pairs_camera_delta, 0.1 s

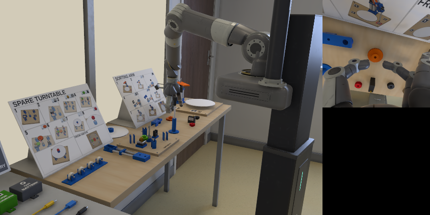R 57 23 1826, -3 96 26, 30 -24 92, 32, tips 0 -29 158, 30 122 159, 0 26 160, -30 124 157. Base. Camera 1356, 3 -96 -27

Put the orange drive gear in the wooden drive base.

position x=-1 y=+11 z=+2 grip=+1 thumb thumb_x=+0 thumb_y=+0 thumb_z=-1 index index_x=+0 index_y=+4 index_z=-4 middle middle_x=+0 middle_y=+0 middle_z=+0 ring ring_x=+0 ring_y=+0 ring_z=+0 | base forward=+0 left=+0 turn_left=+0.0
